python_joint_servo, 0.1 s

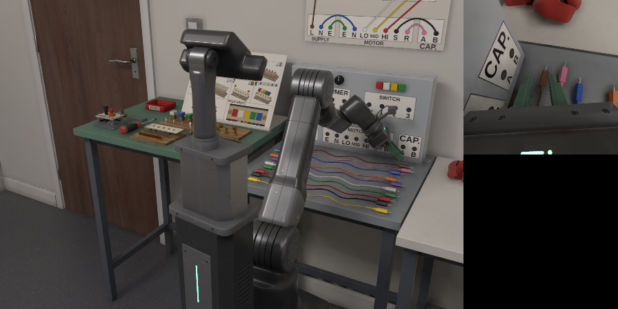R joints -11 43 70 -50 62 99, 718 -70 44, 32 -63 -71, -90 -43 -3, 25. Torso joints 217. Base. Camera -792 -582 671, 71 59 -38, 63 -77 -2
arm.servo_j([-0.191, 0.750, 1.228, -0.873, 1.088, 1.726])
arm.gripper.move(0.025)
torso.move(0.217)
base.move(0.000, 0.000, 0.000)

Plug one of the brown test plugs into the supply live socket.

arm.servo_j([-0.189, 0.760, 1.218, -0.871, 1.100, 1.736])
